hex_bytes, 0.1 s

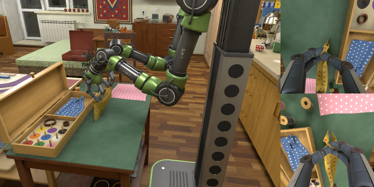R -197 478 1162, 1 100 -1, 99 -1 -14, 0, tips 0 4 141, 12 16 144, -12 14 146. L -226 479 975, 1 100 0, -99 1 15, 0, tips 0 -6 140, 12 -17 145, -12 -16 145. Base. Camera 1371, 1 42 91, 100 -1 0

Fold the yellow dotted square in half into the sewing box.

7F174680A800800800FFF8008008008008008008008008008148B180D800800800FFF800800800800800800800800800800800800
